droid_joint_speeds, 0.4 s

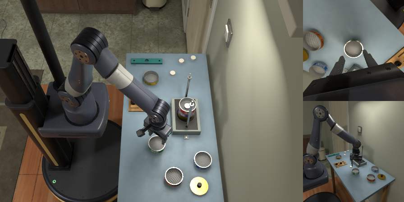R joints 24 27 100 0 53 -78, 416 -159 93, 1 0 -100, -80 59 0, 58. Torso joints 428. Base. Camera 390 -737 1284, 0 54 -84, 100 1 1

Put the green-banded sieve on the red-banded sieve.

[0.00, 0.10, 0.04, 0.00, -0.14, 0.00, 0.18, 0.000, 0.000, 0.000, 0.000]
